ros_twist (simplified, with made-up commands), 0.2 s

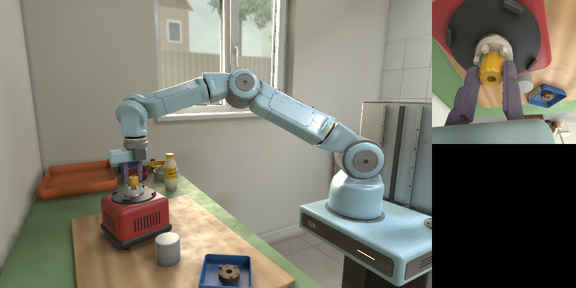R 667 -273 1040, 0 0 -100, -99 -10 0, 28. Base. Camera 787 510 1277, -43 -88 -18, -90 44 -1

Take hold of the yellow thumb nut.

twist: {linear: {x: 0.006, y: 0.023, z: -0.006}, angular: {x: 0.00, y: 0.01, z: -1.73}}
gripper: {position: 0.000}
cmd_vel: {linear: {x: 0.000, y: 0.000}, angular: {z: 0.00}}
